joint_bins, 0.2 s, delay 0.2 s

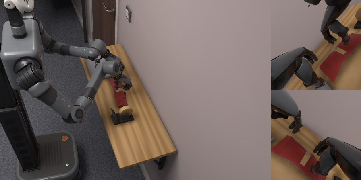R joints 31 20 -48 97 15 -83 52, 558 -18 926, -16 -1 -99, 98 8 -16, 42, tips 17 18 123, 26 76 125, 6 76 125, -13 41 67. L joints 10 24 -31 113 9 -74 28, 542 122 939, 0 1 -100, -97 23 0, 62, tips 17 -6 124, 27 -85 125, 6 -85 125, -13 -40 67. Torso joints 761. Base. Camera 254 -1188 2254, 22 63 -74, 97 -24 7

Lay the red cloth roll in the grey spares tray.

112 142 132 142 117 142 129 113 128 128 128 128 128 128 128 128 128 128 128 128 127 118 124 122 108 121 149 132 128 131 128 128 129 128 128 128 128 128 128 128 128 128 128 128
